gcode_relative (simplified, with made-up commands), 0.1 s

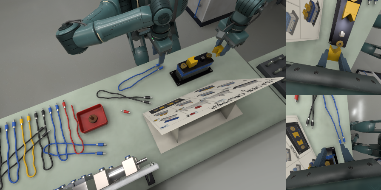R 340 -175 162, 1 1 -100, -100 -1 -1, 45. L 412 94 148, 0 0 -100, -100 -1 0, 31. Base. Camera 693 -379 667, -39 13 -91, 40 92 -4

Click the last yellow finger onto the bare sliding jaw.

T1 G91 G1 X-3.9 Y-10.0 Z-0.1
T2 G91 G1 X-4.4 Y-16.6 Z6.7 A0.1 B0.0 C-0.2 S0.0
